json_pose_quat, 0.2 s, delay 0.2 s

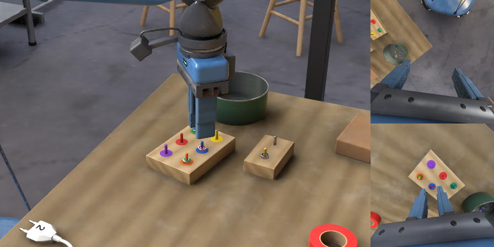R 483 -411 69, 0 0 -100, 0 100 0, 24. L 523 -95 266, 0 0 -100, 0 100 0, 94. Camera 231 -1177 554, 24 82 -51, 96 -29 -1
{"right": {"position": [0.483, -0.411, 0.069], "rotation": [0.002, 0.000, -1.000, 0.000], "gripper": 0.024}, "left": {"position": [0.523, -0.095, 0.266], "rotation": [0.000, 0.000, -1.000, 0.000], "gripper": 0.094}}

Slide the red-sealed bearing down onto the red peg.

{"right": {"position": [0.483, -0.412, 0.048], "rotation": [0.001, 0.000, -1.000, 0.000]}, "left": {"position": [0.524, -0.095, 0.266]}}
